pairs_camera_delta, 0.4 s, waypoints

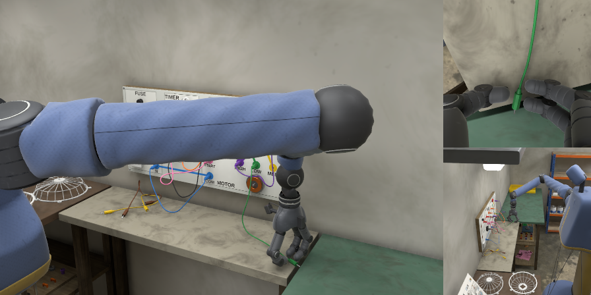R 195 328 1300, 3 95 30, 74 -22 63, 21, tips 0 -22 158, 15 20 160, -15 21 160. Base. Camera 1526, -1 -96 -29

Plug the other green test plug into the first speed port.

position x=+0 y=+7 z=+4 rotation rx=+0.4 ry=+0.0 rz=+0.0 grip=+1 thumb thumb_x=+0 thumb_y=+0 thumb_z=+1 index index_x=+0 index_y=+0 index_z=+0 middle middle_x=+0 middle_y=+0 middle_z=+0 | base forward=+0 left=+0 turn_left=+0.0
